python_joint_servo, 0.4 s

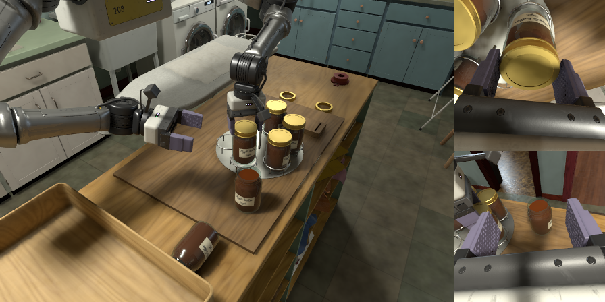R joints 44 63 -92 130 -49 -49 -75, 433 -194 232, 90 42 -15, 42 -91 0, 87. L joints 73 14 -99 93 73 -78 38, 470 -11 160, 0 0 -100, -69 -73 0, 69. Torso joints 601. Base. Camera 837 -653 658, -43 65 -62, 83 56 0
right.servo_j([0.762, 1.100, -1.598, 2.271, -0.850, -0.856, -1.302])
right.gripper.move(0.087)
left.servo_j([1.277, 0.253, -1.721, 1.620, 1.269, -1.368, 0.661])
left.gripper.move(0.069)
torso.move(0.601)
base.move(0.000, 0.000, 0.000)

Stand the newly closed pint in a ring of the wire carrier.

right.servo_j([0.763, 1.099, -1.597, 2.270, -0.850, -0.855, -1.302])
left.servo_j([1.240, 0.243, -1.737, 1.581, 1.237, -1.338, 0.645])
left.gripper.move(0.057)
